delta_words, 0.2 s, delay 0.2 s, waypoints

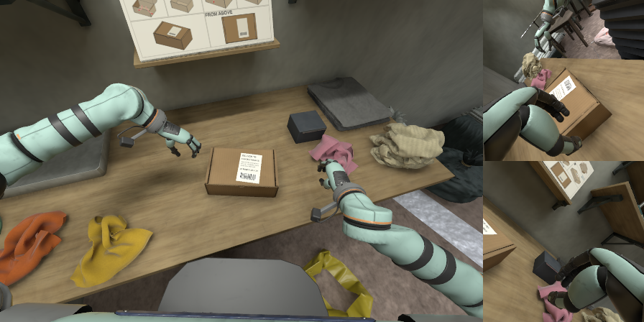R 229 474 288, 2 88 47, 4 -47 88, 17, tips 13 24 104, 18 54 105, 3 54 105. L -168 461 355, 0 100 0, -100 0 1, 34, tips 12 -16 104, 18 -62 105, 3 -62 105. Base. Head 1 51. Camera 1434, 0 81 58, 100 0 0

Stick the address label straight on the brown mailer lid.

done
